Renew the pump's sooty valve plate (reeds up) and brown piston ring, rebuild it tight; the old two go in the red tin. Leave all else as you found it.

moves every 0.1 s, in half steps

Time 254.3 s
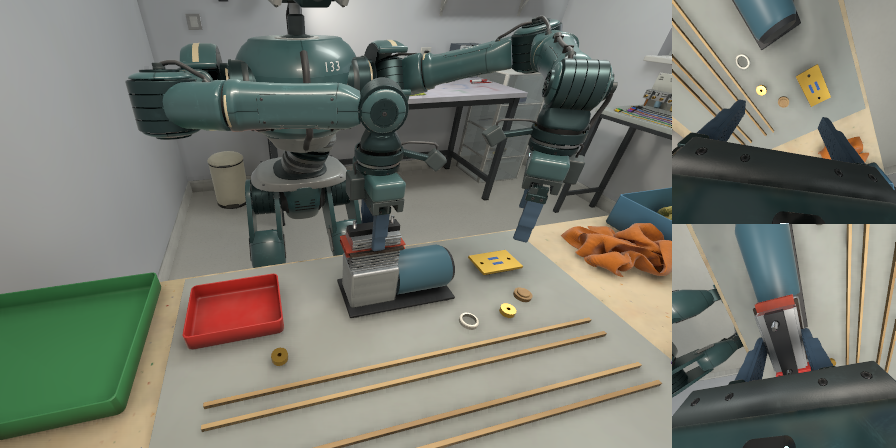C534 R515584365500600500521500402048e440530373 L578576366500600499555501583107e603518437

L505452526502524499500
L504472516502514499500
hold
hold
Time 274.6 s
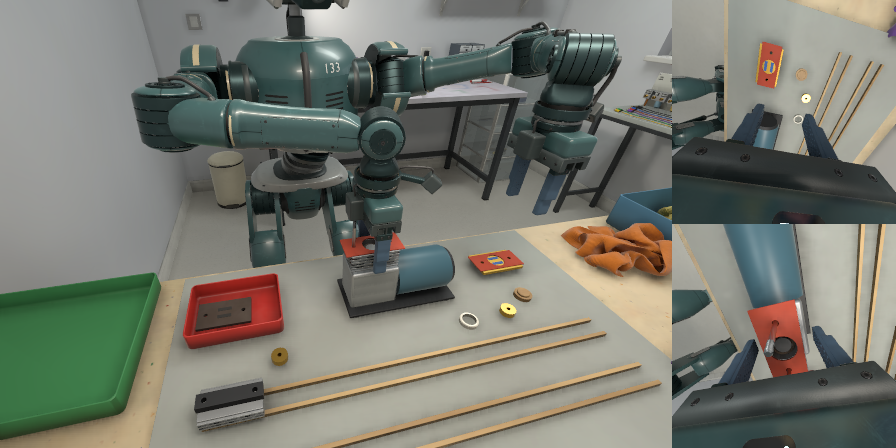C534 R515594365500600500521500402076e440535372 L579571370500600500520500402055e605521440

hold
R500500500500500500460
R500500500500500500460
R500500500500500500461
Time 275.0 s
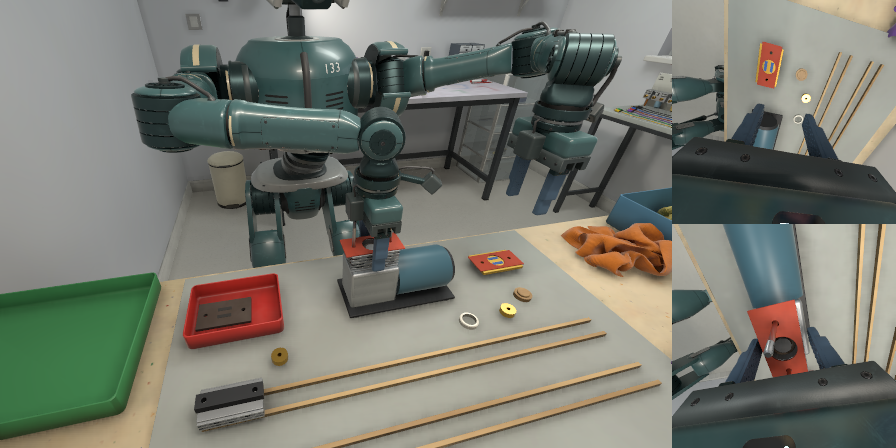C534 R515594365500600500521500402064e440535372 L579571370500600500520500402055e605521440

hold
hold
hold
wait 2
R500494500
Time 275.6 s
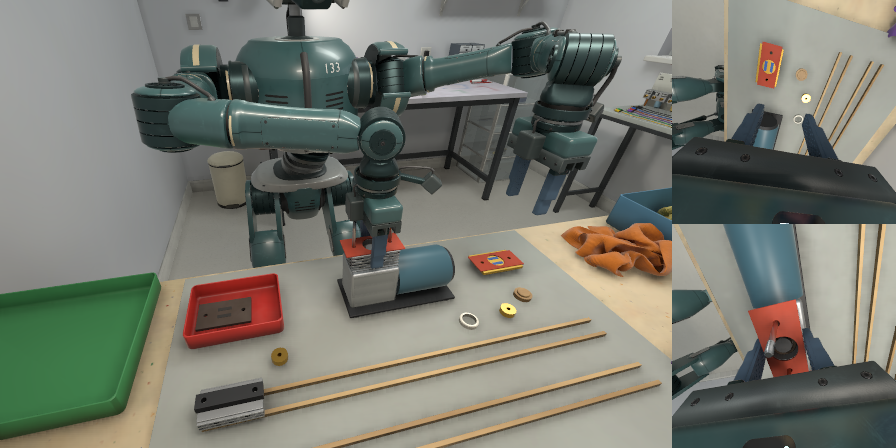C534 R515594365500600500521500402049e440535372 L579571370500600500520500402055e605521440

R500486500
R500468500
R500454500
R500442500
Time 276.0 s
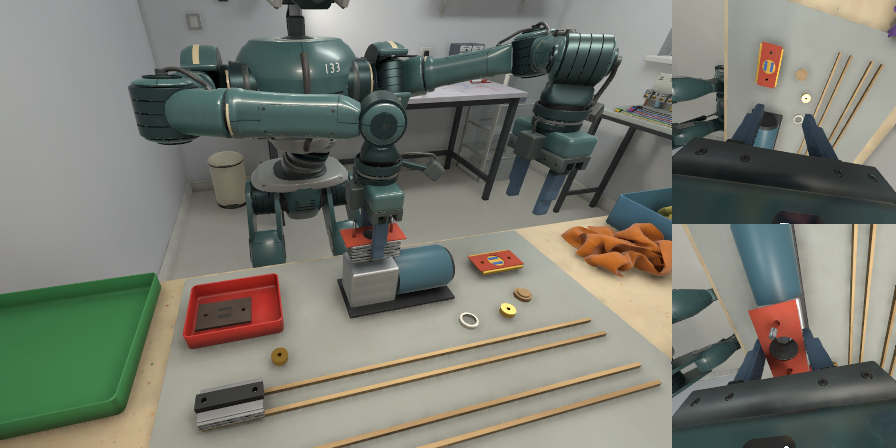C534 R515587365500600500521500402049e440532373 L579571370500600500520500402055e605521440

R500436500
R500436500
R503438501
R501438502
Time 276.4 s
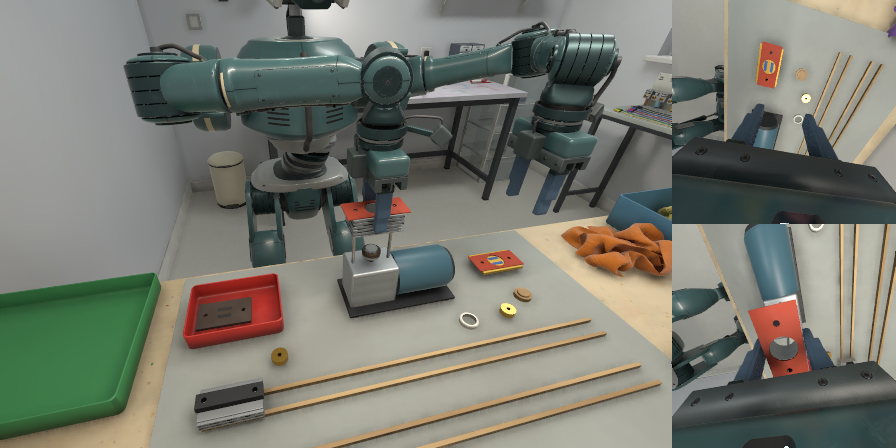C534 R515574365499600500521500402049e440526374 L579571370500600500520500402055e605521440

R497442499 L498500501
R483454489e484472504 L485498499
R464468477 L464498496
R436478459499500498500 L433498492
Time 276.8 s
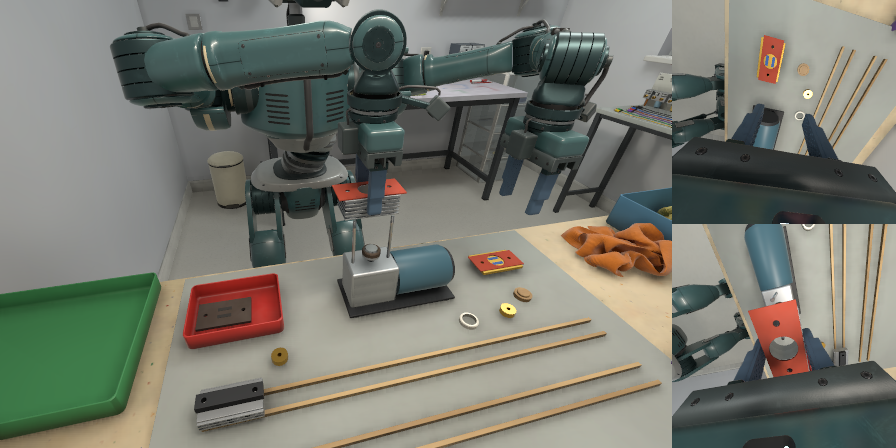C534 R512566362499600500521500402049e438520374 L575570369500600500520500402055e605520439

R419484447 L409498491e473480461
R408488440 L394496490
R408492440 L390494489
R408496440 L390496491
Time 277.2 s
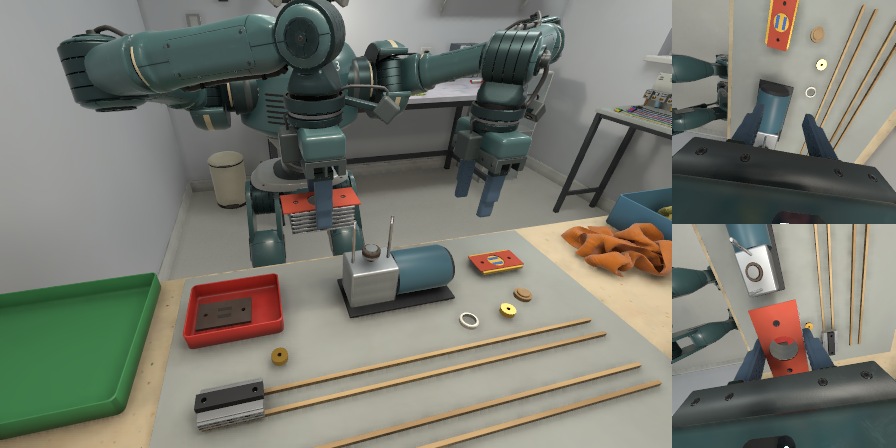C534 R494563350500600500521500402049e422521373 L554570368500600500520500402055e598516429

R407498438 L390496489e450482446
R407498438 L388496490e441478445
R408498440 L390494489e438480446
R408500440 L392496491e435484449
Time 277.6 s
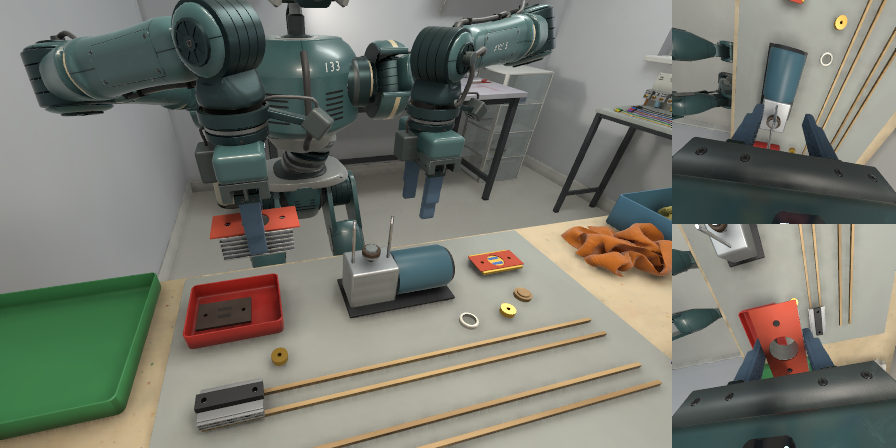C534 R474563337500600500521500402049e409522374 L531569366500600500520500402055e586512418

R408500440 L401496492
R408500440 L423496494
R410500439 L449498495
R412502441497500499500 L478500497
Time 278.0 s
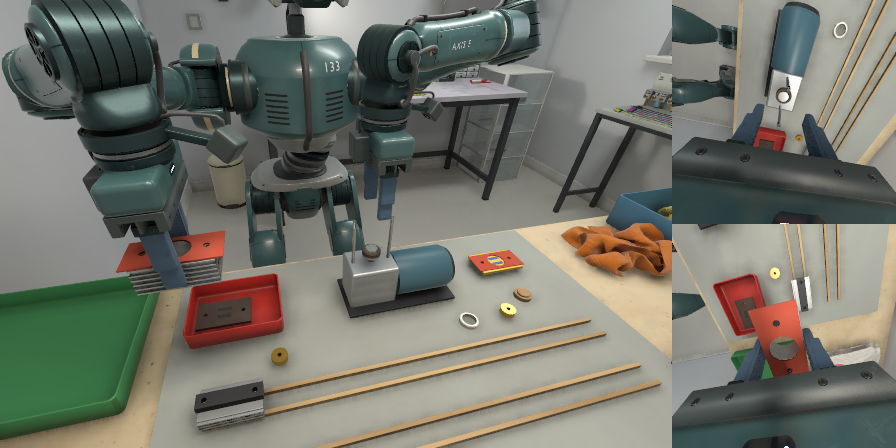C534 R452564323500600501521501402049e402524376 L514568365500600501520501402055e574511410

R416502446
R436500459
R459498475
R483498487 L500500500
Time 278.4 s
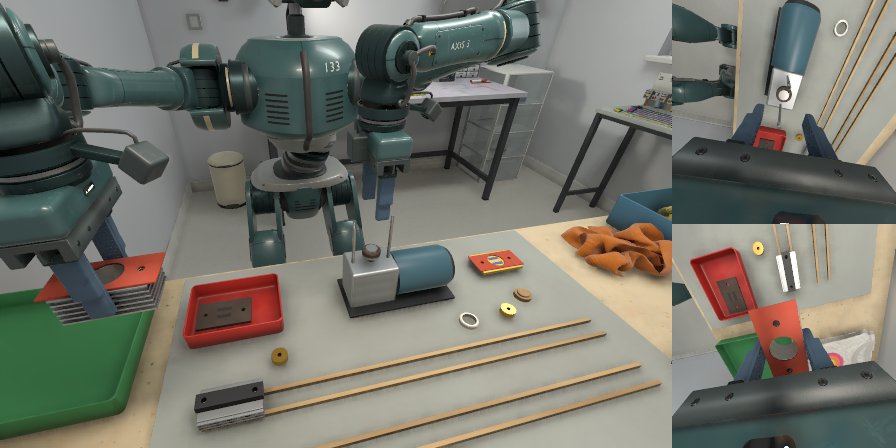C534 R440564315500600500521500402049e399525377 L514568365500600500520500402055e574511410

R494498496
hold
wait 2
L501512502
L501528502
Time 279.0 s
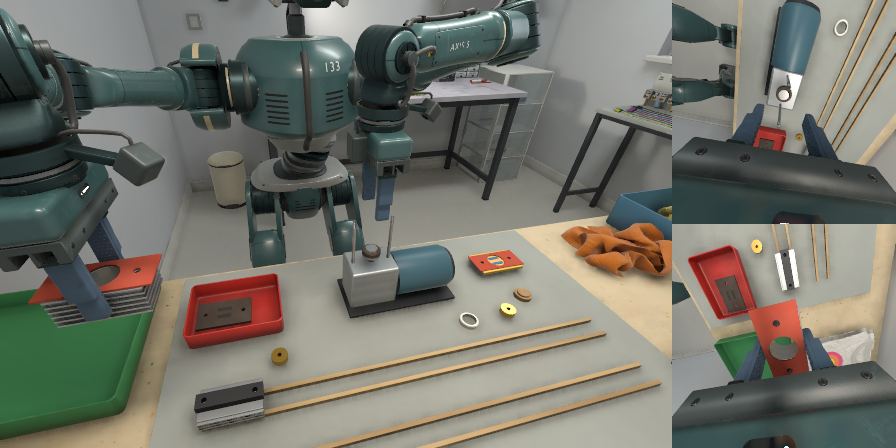C534 R440564315500600500521500402049e399525377 L513569365500600500520500402055e574511409

L501548502
L501562502e502520493
L502568499497500499500
L500566500
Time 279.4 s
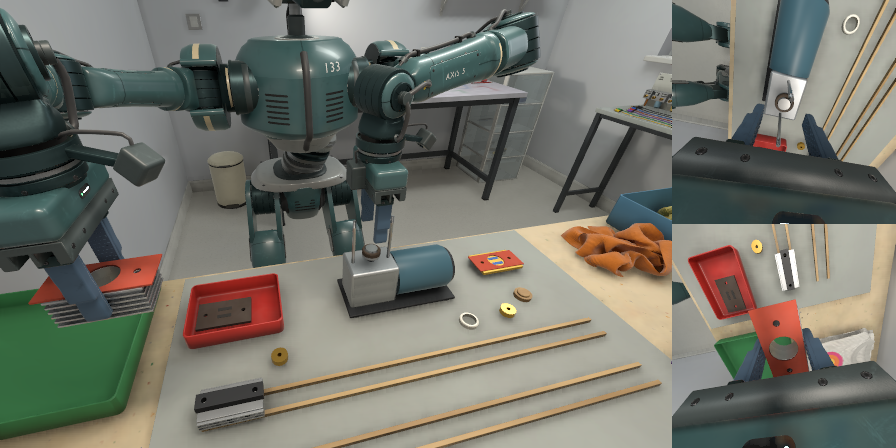C534 R440564315500600500521500402049e399525377 L514579365500600500520500402055e575516408

L500552500500500500500
L501538502
L500524500
L500516500
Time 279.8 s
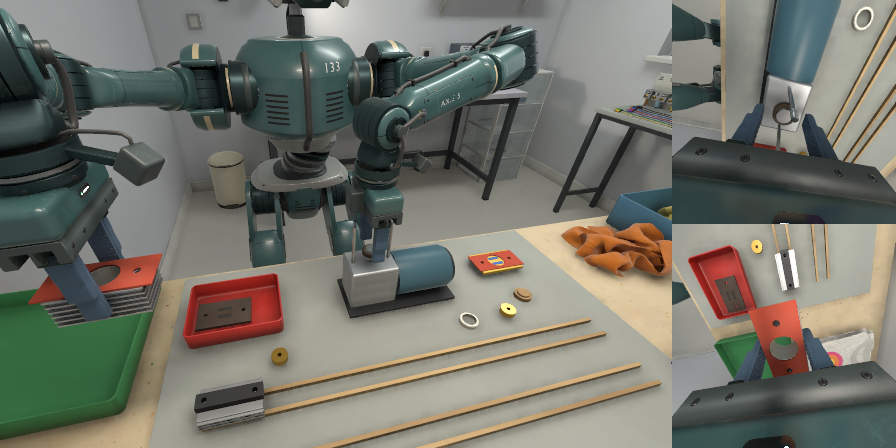C534 R440564315500600500521500402049e399525377 L513590365500600500520500402055e575520406

hold
hold
L500500500500500500471
hold
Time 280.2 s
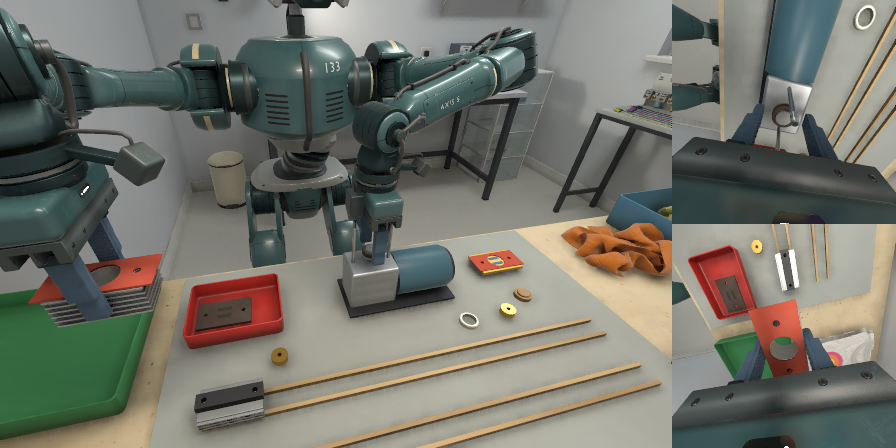C534 R440564315500600500521500402049e399525377 L513591365500600500520500402055e575521406

hold
hold
hold
hold
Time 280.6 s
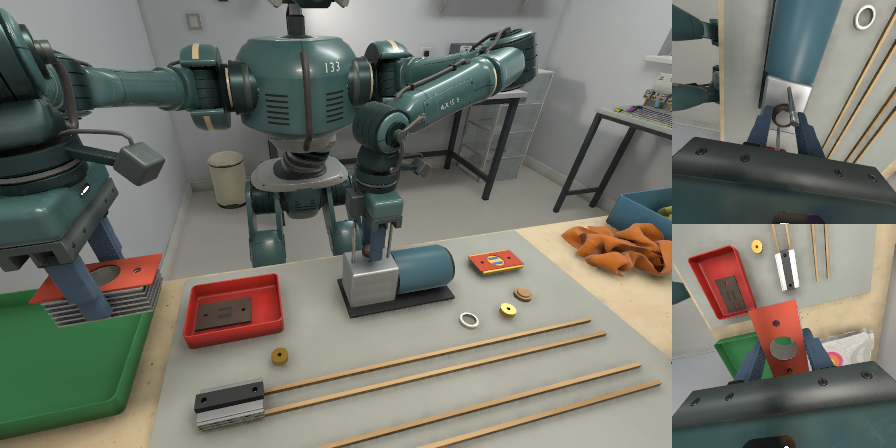C534 R440564315500600500521500402049e399525377 L513591365500600500520500402032e575521406

hold
L501500502500500500492
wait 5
L500494500
L500486500
L500470500
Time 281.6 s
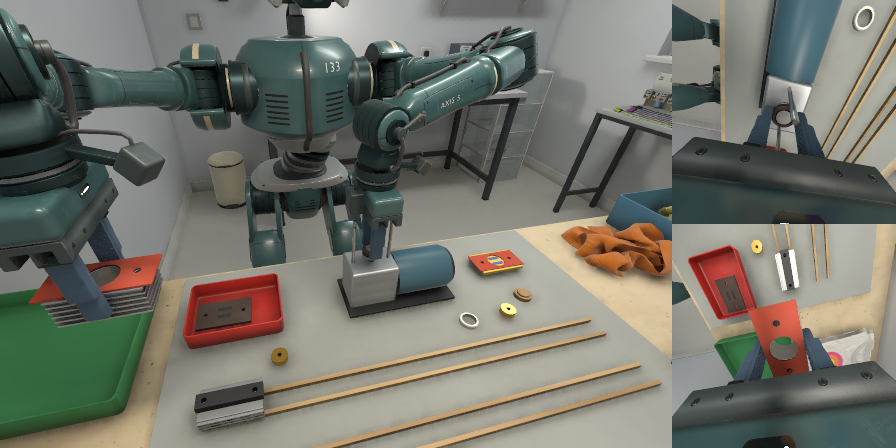C534 R440564315500600500521500402049e399525377 L514590365500600500520500402032e575520406

L500456500e498474507
L500444500
L498440501
L500440500
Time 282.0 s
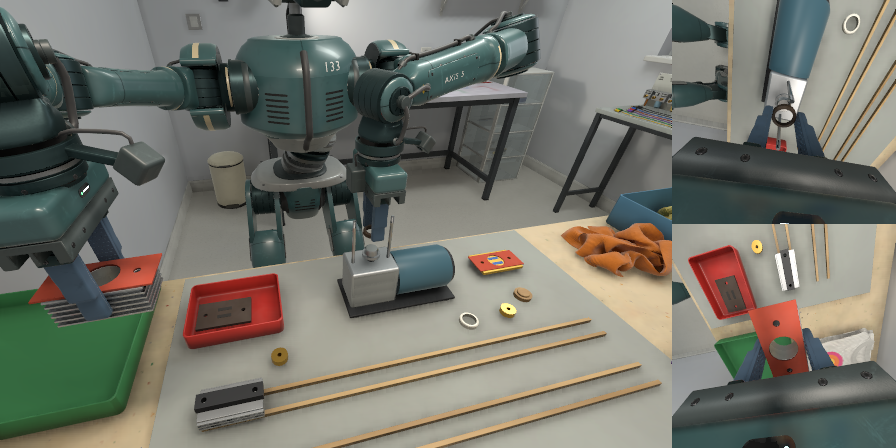C534 R440564315500600500521500402049e399525377 L514581365500600500520500402032e575515408

L498440501
L492450501
L480466497
L452492492e460490483
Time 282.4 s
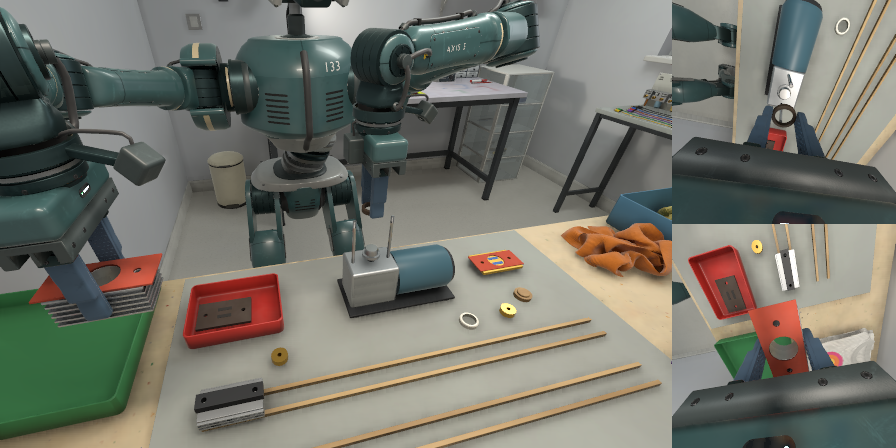C534 R440564315500600500521500402049e399525377 L512569365500600500520500402032e573511409

L425512487e438498470
L406532483e422510462
L402544483498500501500e418520462
L405554484e417528466
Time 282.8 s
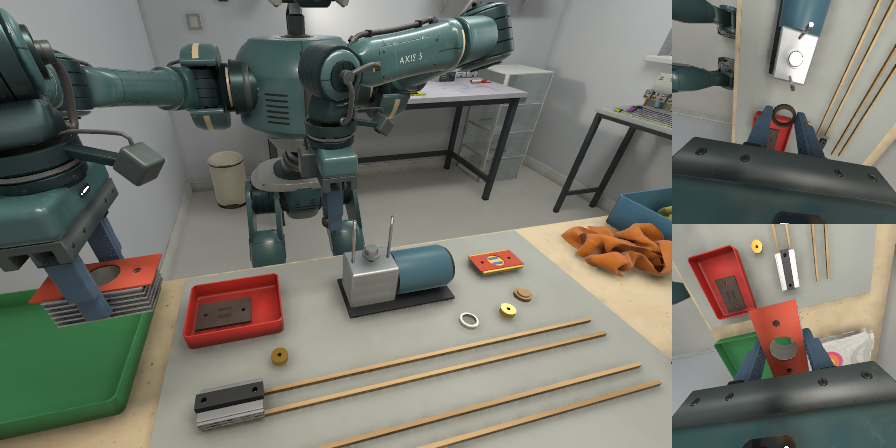C534 R440564315500600500521500402049e399525377 L494574362501600500520500402032e557513401

L409560484e417534471
L414566485e418542475
L420572485e420544480
L432580489
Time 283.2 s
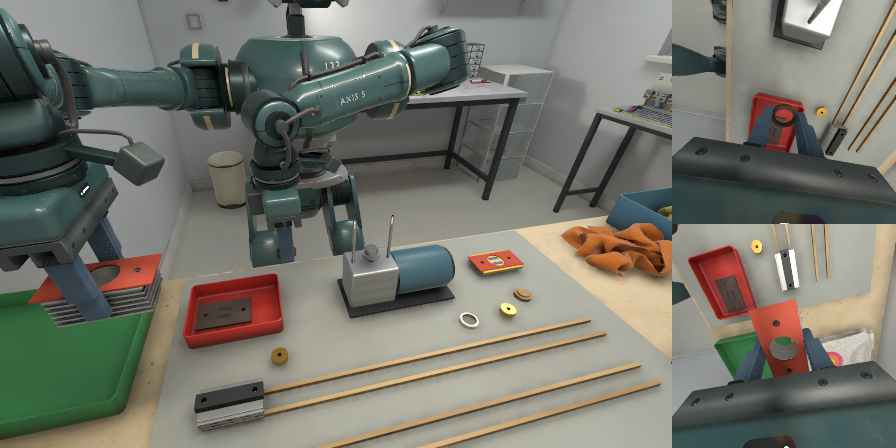C534 R440564315500600500521500402049e399525377 L475588358500600500520500402032e539521396

L446582492
L468568495
L486548497
L497522497
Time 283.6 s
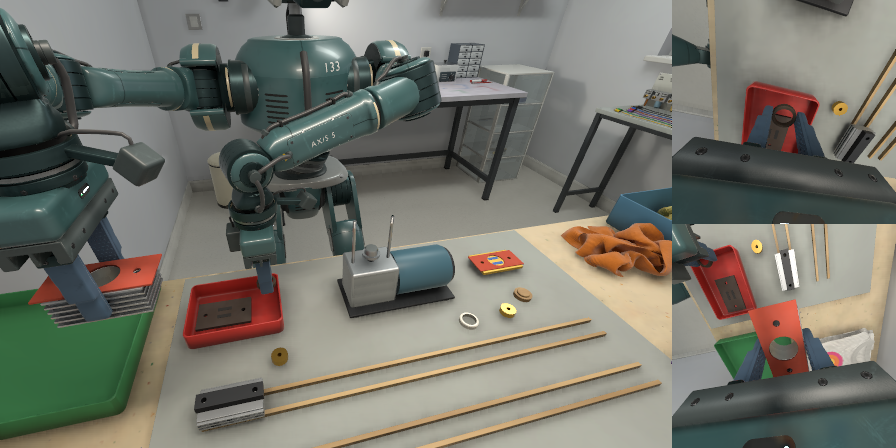C534 R440564315500600500521500402049e399525377 L467601357500600500520500402032e531530394

L500508500
hold
hold
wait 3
L492508503500502500500
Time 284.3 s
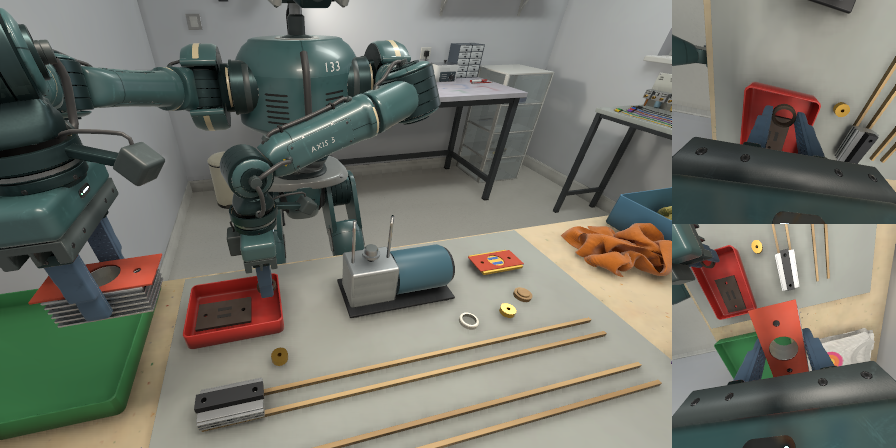C534 R440564315500600500521500402049e399525377 L467603357500600500520500402032e531531394

L486518503
L488532502500502500500
L494540500e489520500
L496542501e489518500
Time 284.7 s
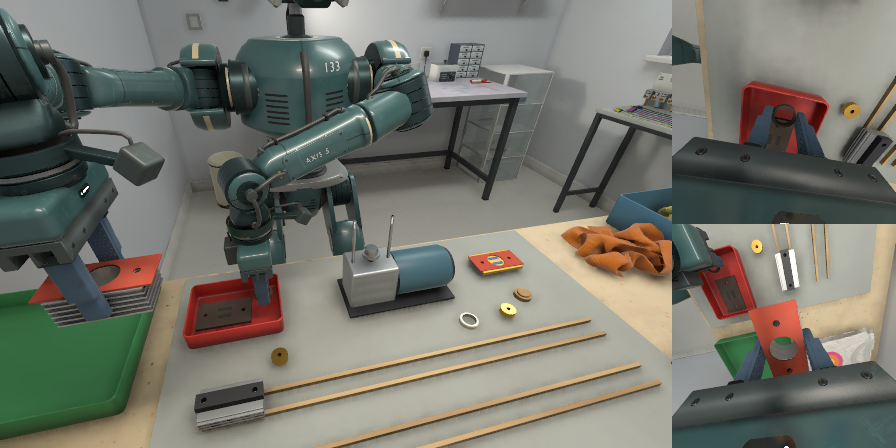C534 R440564315500600500521500402049e399525377 L465609358500600500519500402032e528535394

L498540501
L500532500
L502522499
L500514500
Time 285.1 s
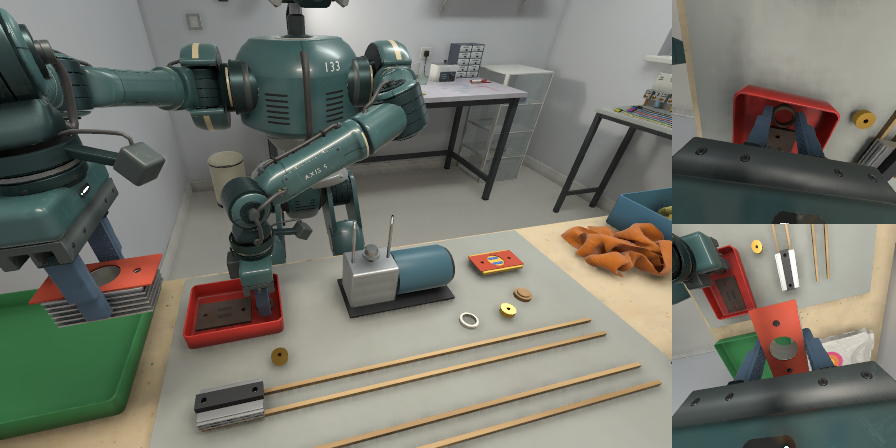C534 R440564315500600500521500402049e399525377 L465616358500600500519500402032e527538394

L500510500
hold
hold
L500504500499500498510
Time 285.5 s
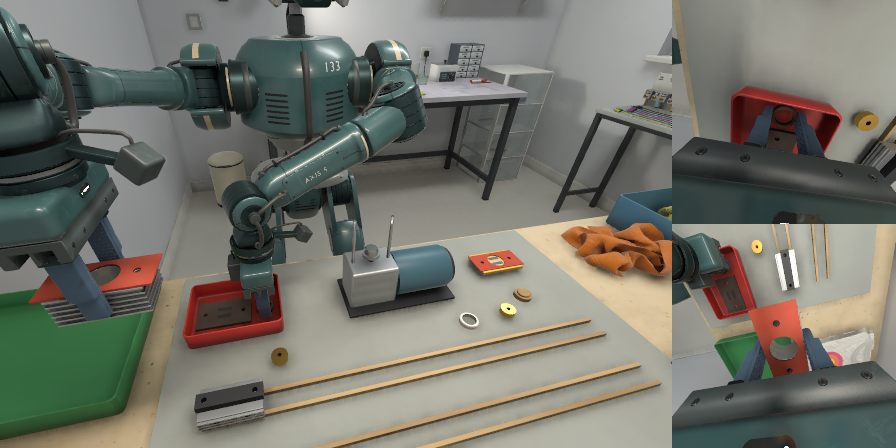C534 R440564315500600500521500402049e399525377 L465617358500600500519500402032e527539394

L500504500499500498508
hold
hold
L501498502
L501488502
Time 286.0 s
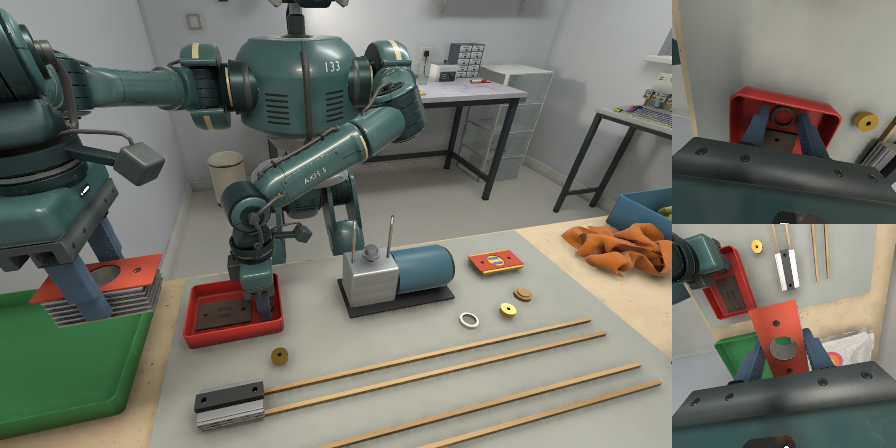C534 R440564315500600500521500402049e399525377 L465617358500600500519500402040e526539394

L501472502
L500446500500502500500
L500424500500504500512e510454503
L502408499500512500500e513444506
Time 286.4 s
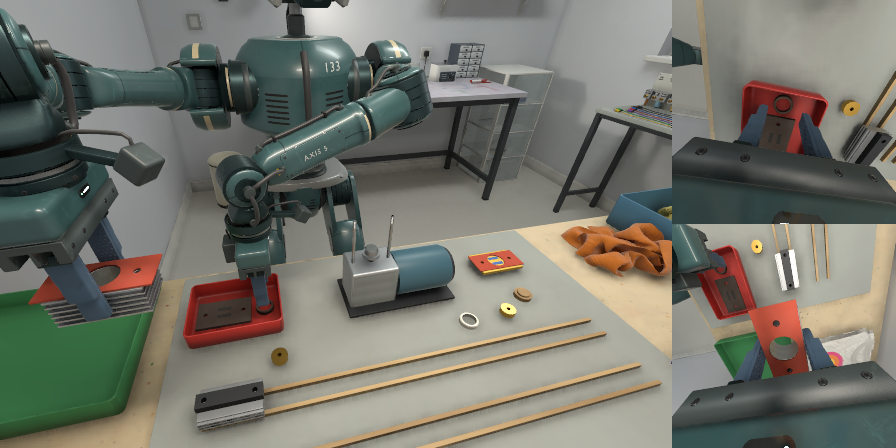C534 R440564315500600500521500402049e399525377 L465605358500600500517500401050e528533394

L507402502500522500500e515446505
L517398500501528502500e524446506
L526398497503528501500
L541402496502528499500
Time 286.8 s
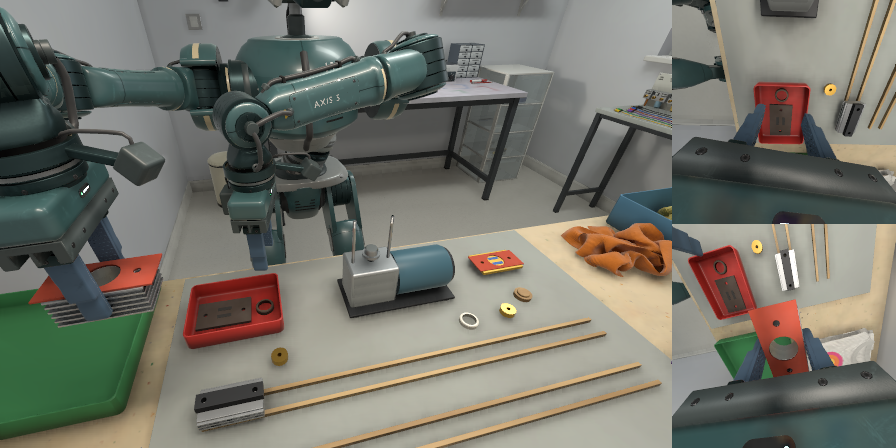C534 R440564315500600500521500402049e399525377 L469584357500600500497500400052e533522396

L554412495500528500500
L573426495500528500500
L585442492502528499500e569472515
L597462490502528499500e574480516
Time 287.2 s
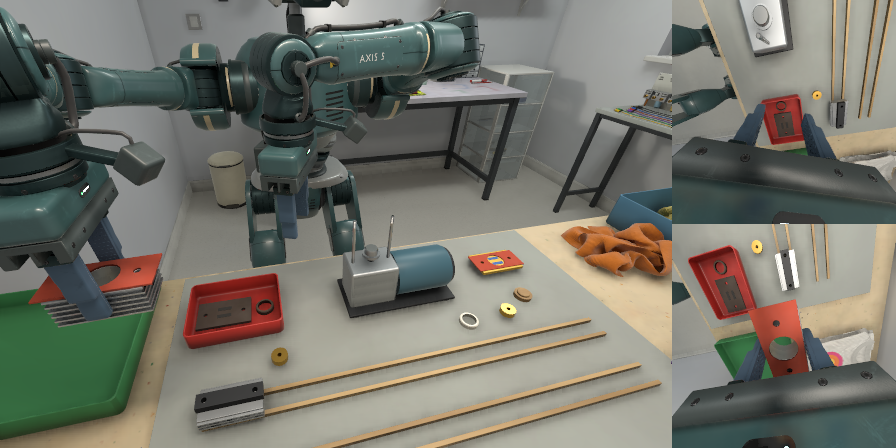C534 R440564315500600500521500402049e399525377 L485569355500600500476500403052e545515398

L601478491500528500500e579492518
L605494491500528500500e582504519
L607506491501530497500e578512520
L605520489501530497500e571518521
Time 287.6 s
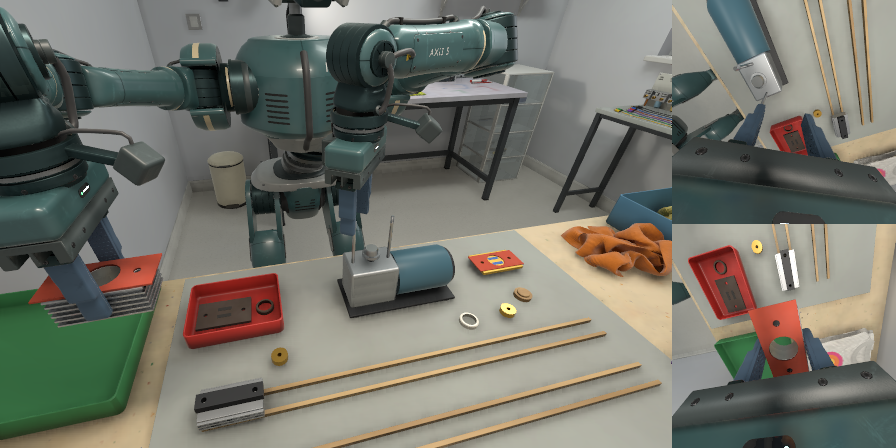C534 R440564315500600500521500402049e399525377 L507568353500600500456500410052e562515402

L601530491502528499500e568522524
L599538491500528500500e567526525
L599544491500528500500e560528523
L595550491500528500500
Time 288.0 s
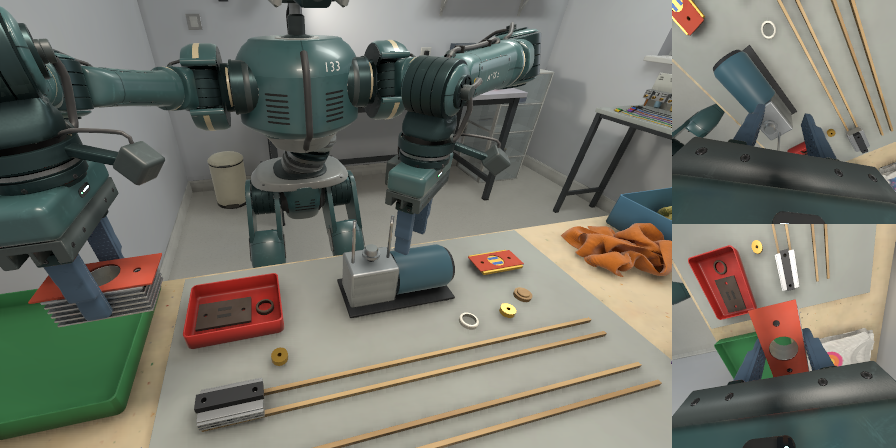C534 R440564315500600500521500402049e399525377 L528577351500600500438500421052e576520407

L591554492500528500500
L586562492500530500500
L583566493501530497500
L578572493501528497500e527534516
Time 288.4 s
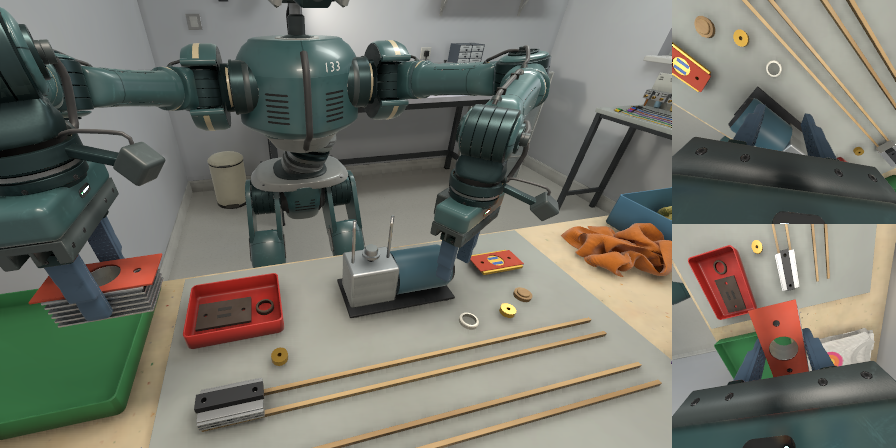C534 R440564315500600500521500402049e399525377 L546590349500600500423500436052e586528412

L570578494500528500500e525536516
L558584496500528500500e519540512
L545582496500526500500e511538507
L526566497500520500500e503526501
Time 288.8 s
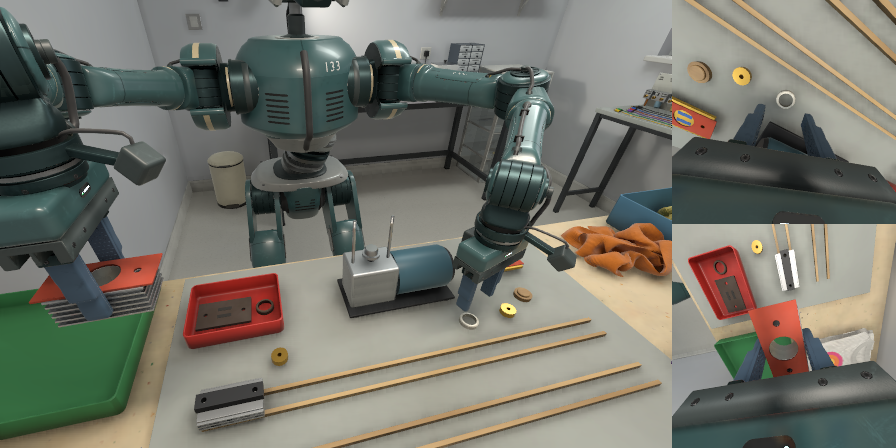C534 R440564315500600500521500402049e399525377 L557607348500600501412500452052e590536414

L512544498499512498500e499522498
L502520499497506499500e499508498
Le503502503
L501500502500500500500
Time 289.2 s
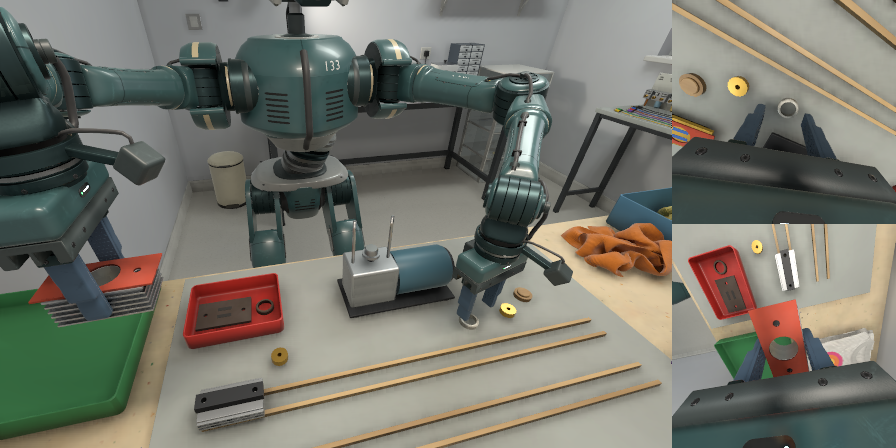C534 R440564315500600500521500402049e399525377 L558611347500600499410500456052e590539414

hold
hold
hold
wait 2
L494508496
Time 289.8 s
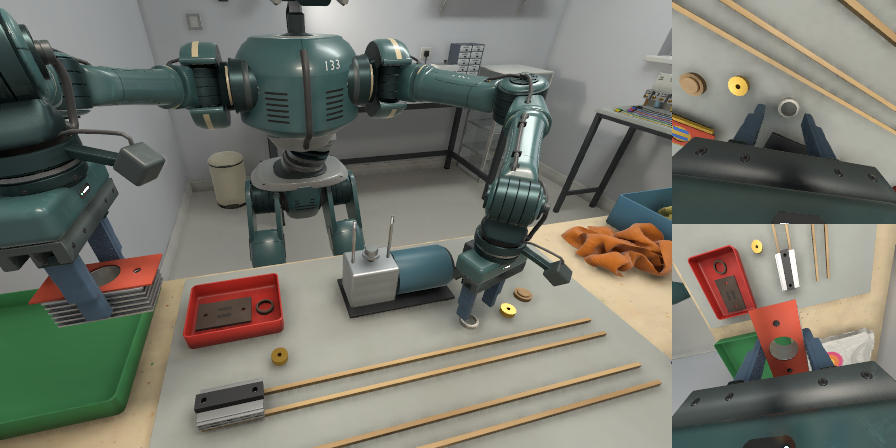C534 R440564315500600500521500402049e399525377 L558611348500600500410500456052e590539414

L489518493
L492524495
L497524497
L500522500
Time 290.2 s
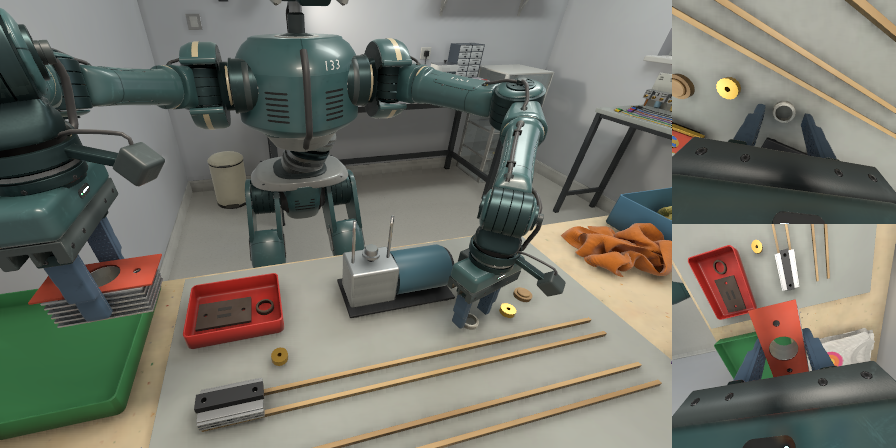C534 R440564315500600500521500402049e399525377 L557615347500600500410500456052e588541412

L500516500
L500508500
hold
hold
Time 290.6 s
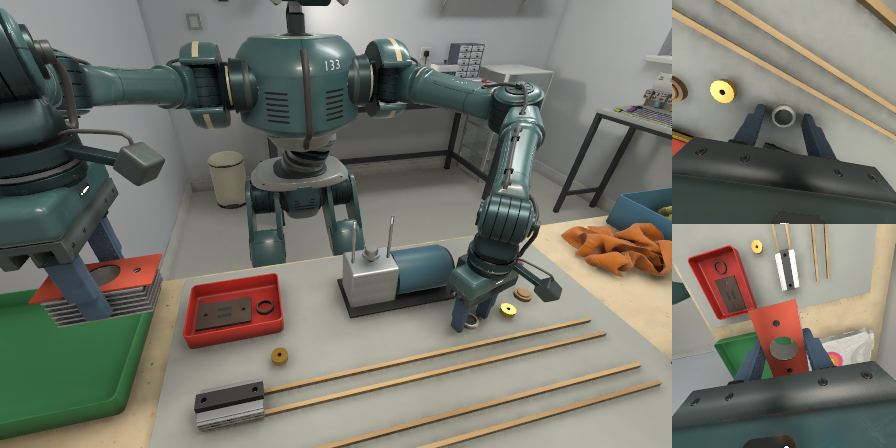C534 R440564315500600500521500402049e399525377 L557618346500600500410500456052e588543412

L500500500500500500473
hold
hold
hold
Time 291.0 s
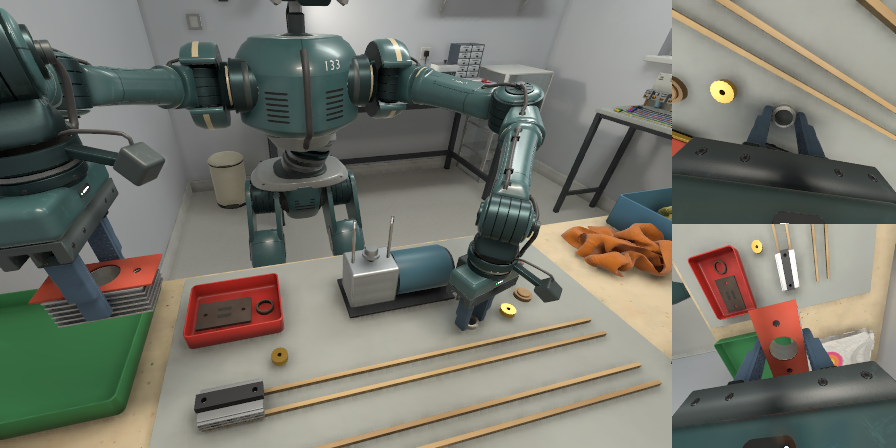C534 R440564315500600500521500402049e399525377 L557618346500600500410500456032e588543412

hold
hold
L500500500500500500492
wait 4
L500494500
L500486500
L500470500500498500500
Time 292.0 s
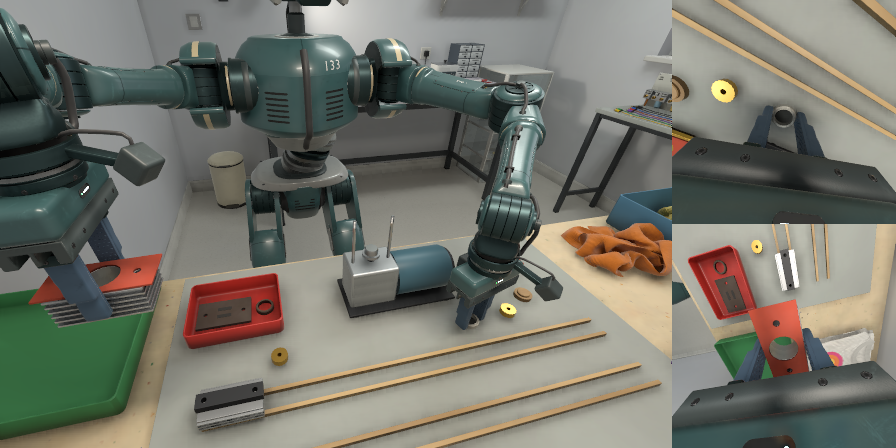C534 R440564315500600500521500402049e399525377 L557617346500600500410500456032e588542412

L499456503500494500500
L496440501500482500500
L494432502500470500500e505464507
L489428504500464500500e502460506
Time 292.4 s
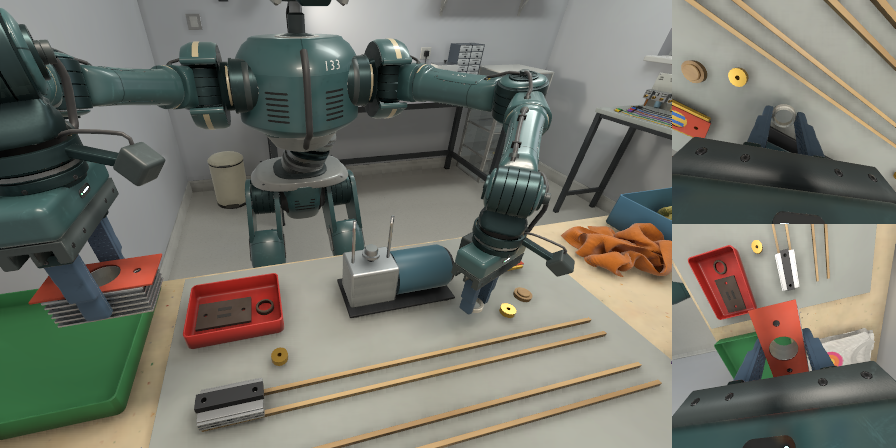C534 R440564315500600500521500402049e399525377 L556605347500600500417500445032e589537413

L483430506500464500500e499462504
L477432508500464500500e496466501
L472436510500462500500e497470503
L464438513500462500500e494468502
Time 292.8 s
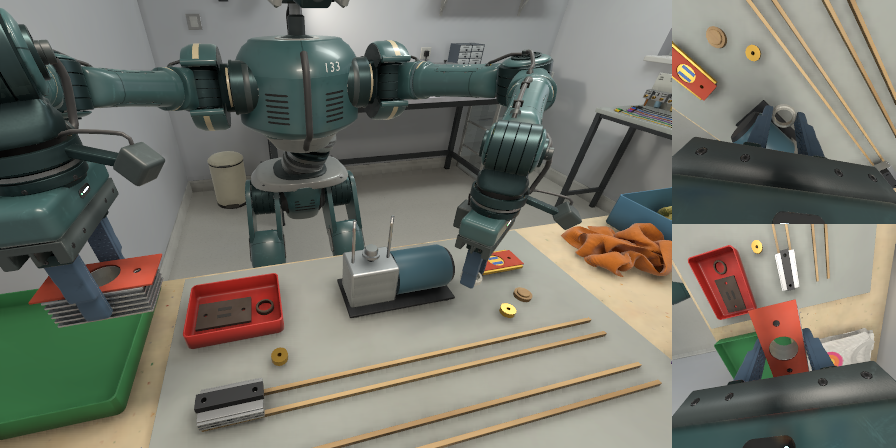C534 R440564315500600500521500402049e399525377 L552591348500600500434500424032e588529414

L459442515501464502500e492468501
L456448518500464500500e489470498
L451452518500462500500e486472497
L446456520500462500500e483472494
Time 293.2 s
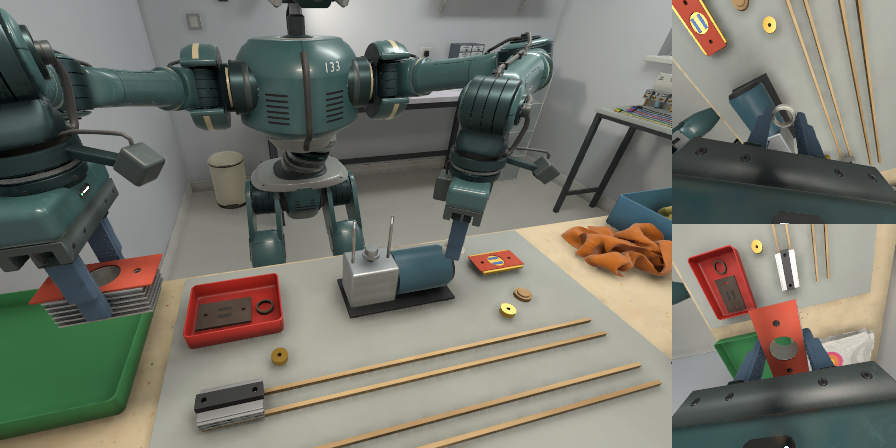C534 R440564315500600500521500402049e399525377 L544581352500600500454500411032e586523414

L442460521500464500500e480474492
L440466522500464500500e478474491
L438470523501462502500
L436474523501462502500
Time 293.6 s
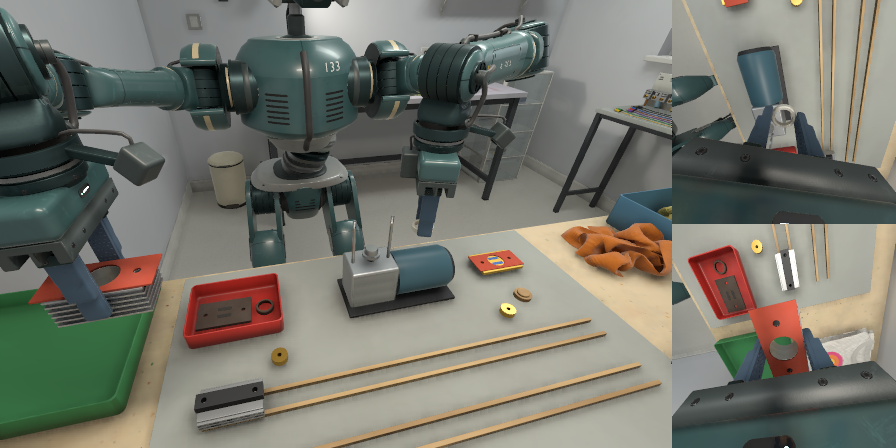C534 R440564315500600500521500402049e399525377 L531573356501600500479500402032e581517412

L437478525500464500500
L435482526500464500500
L436486523498464501500
L447490519498470501500e471478491
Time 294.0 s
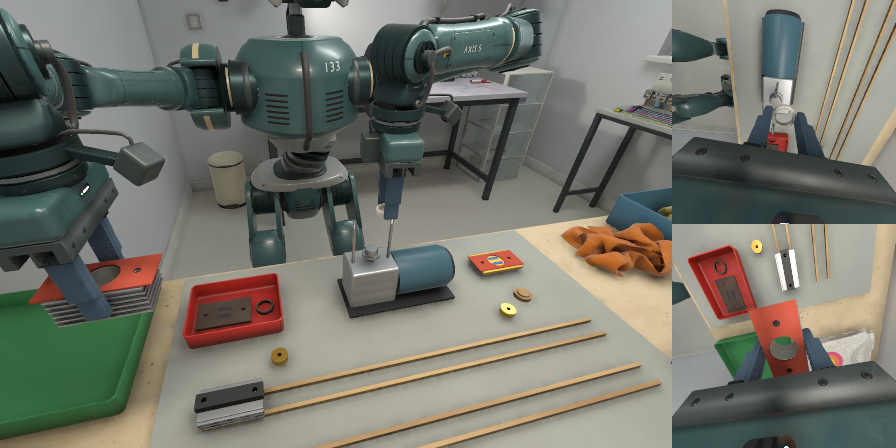C534 R440564315500600500521500402049e399525377 L516568362500600500510500400032e575513409

L461494514500478500500
L479496508500488500500
L492500503501496502500
hold
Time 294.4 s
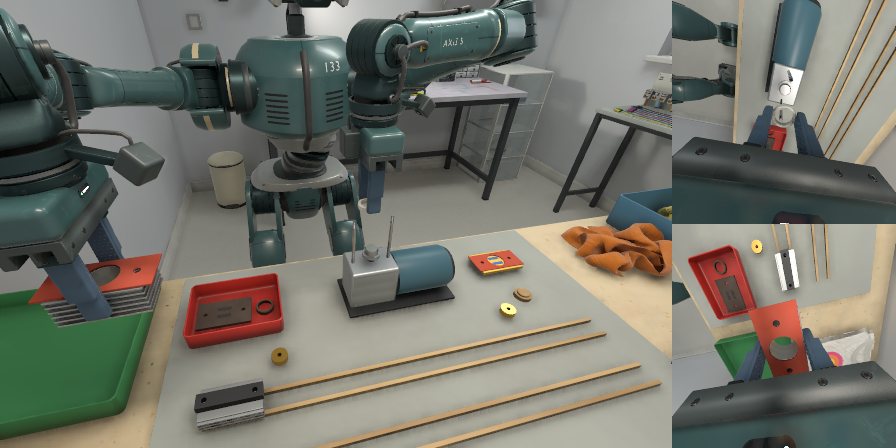C534 R440564315500600500521500402049e399525377 L511567364501600500520500402032e572511408

hold
hold
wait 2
L509510501
L516522503
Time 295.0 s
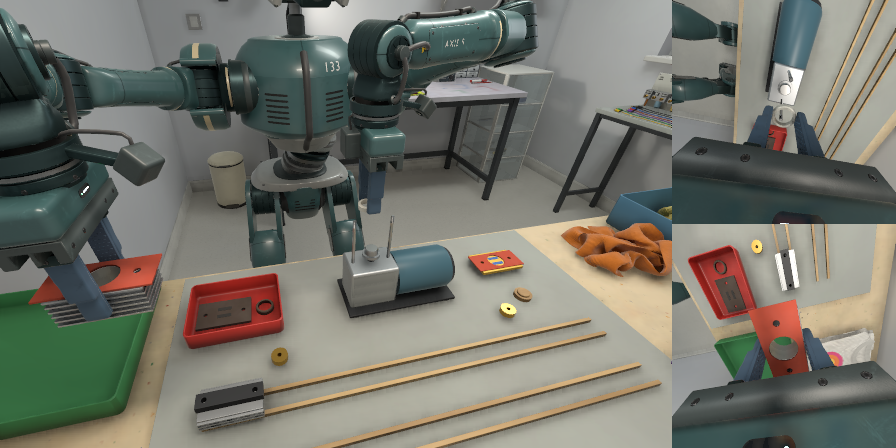C534 R440564315500600500521500402049e399525377 L511568364500600500520500402032e573511409

L516534503
L510542503
L503546501
L502548499
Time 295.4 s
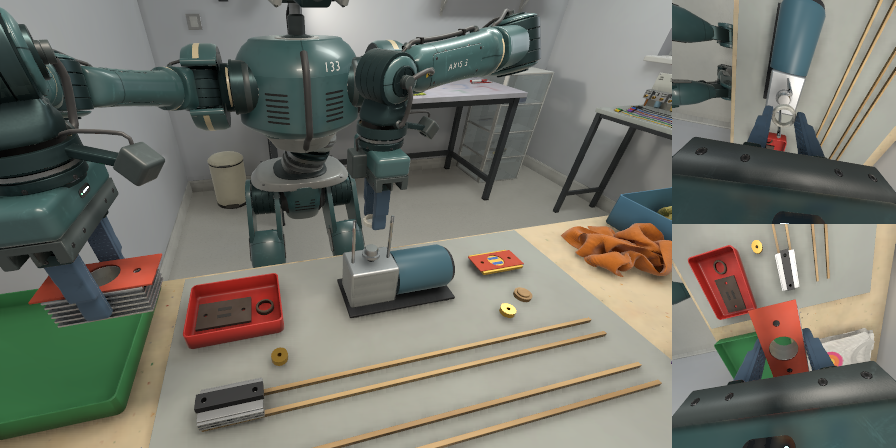C534 R440564315500600500521500402049e399525377 L514576365500600500520500402032e575516408

L500548500e498512494
L500546500e498512494
L500536500
L500530500
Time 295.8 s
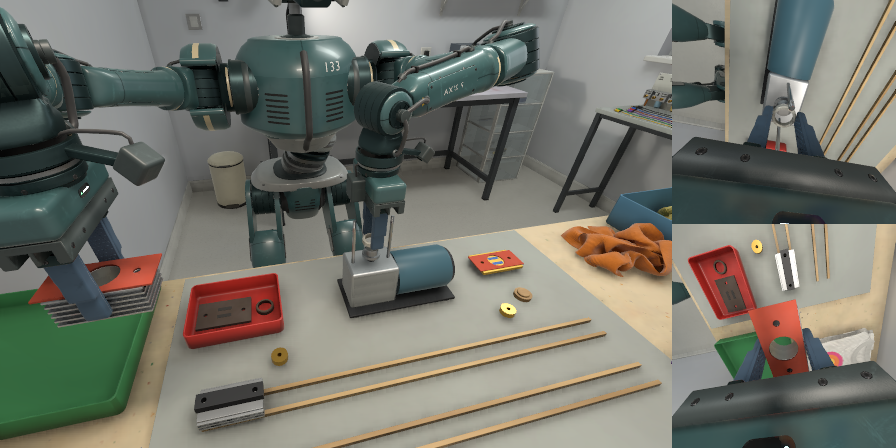C534 R440564315500600500521500402049e399525377 L514586365500600500520500402032e575519407

L500522500
L500516500499500498500
L501512502
L500510500
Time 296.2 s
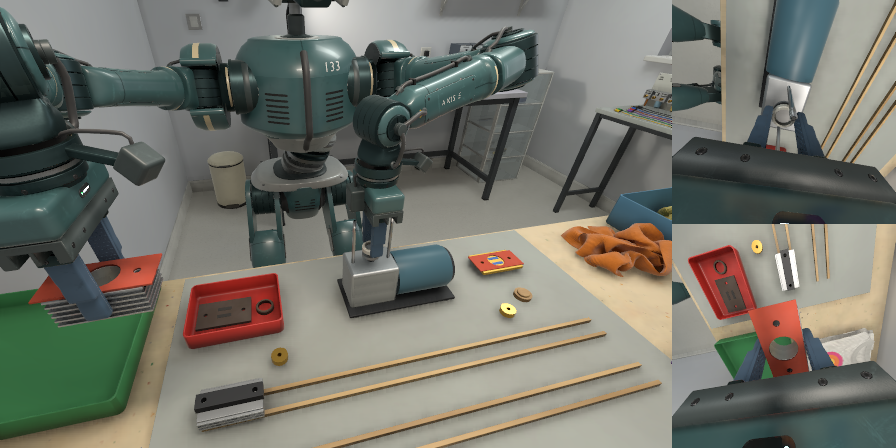C534 R440564315500600500521500402049e399525377 L514589365500600500520500402032e575521406

L500506500
hold
hold
hold
L500502500
